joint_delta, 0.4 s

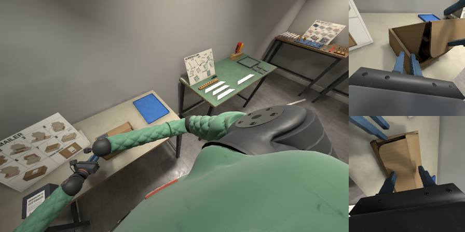R joints 35 20 -71 115 2 -96 -17, 626 87 162, 63 0 -78, 78 -1 63, 60. L joints 18 57 -60 115 -15 -17 63, 634 192 92, 71 -57 -41, -63 -78 1, 16. Torso joints 932. Base. Camera 118 -42 845, 49 -38 -79, -60 -80 0

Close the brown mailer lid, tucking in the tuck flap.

R501480555433655486454499 L509500487497506492493501 B500500500
